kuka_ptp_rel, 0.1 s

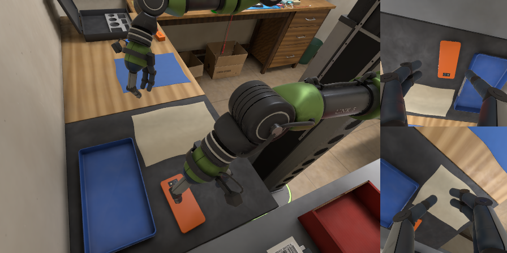R joints -5 9 80 31 -62 128, 570 -130 152, 0 1 -100, -65 -76 0, 23, tips 0 -21 145, 12 19 147, -12 19 147. L joints -4 -5 94 -13 -50 -160, 499 207 135, 0 0 -100, 98 19 0, 83, tips 0 51 146, 12 -49 147, -12 -49 147. Torso joints 840. Base. Camera 611 346 558, -27 -57 -77, -95 30 11

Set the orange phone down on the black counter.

R: PTP_REL {A1 -0.20, A2 -0.36, A3 0.66, A4 -0.22, A5 -0.06, A6 0.30}
R: GRIP(23.6)
L: PTP_REL {A1 0.19, A2 -0.37, A3 0.46, A4 0.21, A5 0.07, A6 -0.23}
L: GRIP(83.5)
SET_base({forward 9.8, left -7.5, turn_left 0.00})
